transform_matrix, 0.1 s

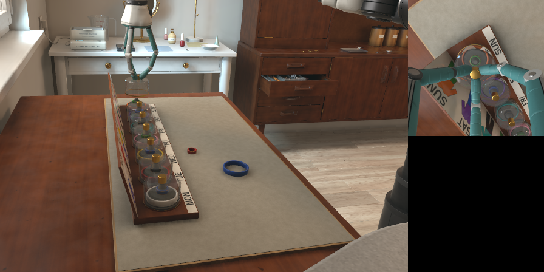R 561 -627 129, 0 0 -100, -20 98 0, 11, tips 0 -13 198, 10 6 198, -9 5 198. Base. Camera 1024 429 438, -52 -76 -40, -84 54 6
matrix: -0.981 -0.196 0.002 0.561 -0.196 0.981 -0.004 -0.627 -0.001 -0.004 -1.000 0.129; gripper: 0.011; thumb: 0.000 -0.013 0.198; index: 0.010 0.006 0.198; middle: -0.009 0.005 0.198
base: 0.000 0.000 0.000

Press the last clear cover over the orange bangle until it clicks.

matrix: -0.980 -0.197 0.002 0.562 -0.197 0.980 -0.004 -0.626 -0.001 -0.004 -1.000 0.124; gripper: 0.000; thumb: 0.000 -0.004 0.195; index: -0.004 -0.002 0.193; middle: 0.004 -0.002 0.192
